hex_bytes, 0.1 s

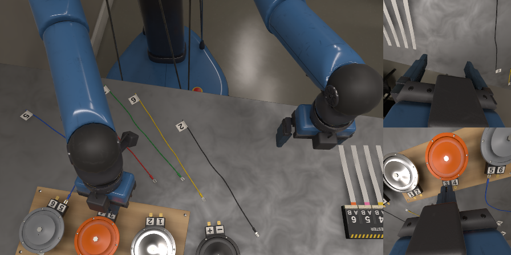R -161 706 100, -6 97 -25, -97 0 26, 4. L 234 661 226, 0 100 0, -100 0 3, 94. Camera 775, 0 93 36, 100 0 0

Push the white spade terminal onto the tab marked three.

8148038277FB81B7FEF547FE800800800800800000
